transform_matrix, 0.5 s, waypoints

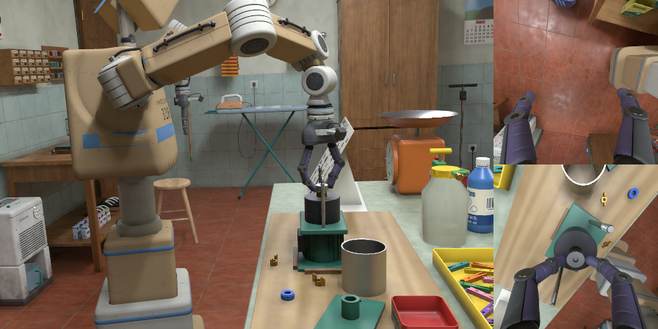R 446 -287 200, 0 0 -100, -97 -26 0, 29, tips 0 -23 145, 0 22 146. L 166 714 232, 0 0 -100, 0 -100 0, 126, tips 0 75 146, 0 -74 147. Base. Camera 117 -1365 470, 14 97 -19, 99 -15 -5
right matrix: 0.260 -0.966 -0.004 0.446 -0.966 -0.260 -0.001 -0.287 0.000 0.004 -1.000 0.200; gripper: 0.029; thumb: 0.000 -0.023 0.145; index: 0.000 0.022 0.146
left matrix: 1.000 0.001 -0.002 0.166 0.001 -1.000 -0.001 0.714 -0.002 0.001 -1.000 0.232; gripper: 0.126; thumb: 0.000 0.075 0.146; index: 0.000 -0.074 0.147
base: 0.000 0.000 0.000

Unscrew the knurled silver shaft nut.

right matrix: -0.760 -0.650 0.000 0.446 -0.650 0.760 0.000 -0.286 0.000 0.000 -1.000 0.199; gripper: 0.032; thumb: 0.000 -0.025 0.146; index: 0.000 0.024 0.147
left matrix: 1.000 0.001 -0.001 0.166 0.001 -1.000 -0.002 0.715 -0.001 0.002 -1.000 0.231
base: 0.000 0.001 0.001
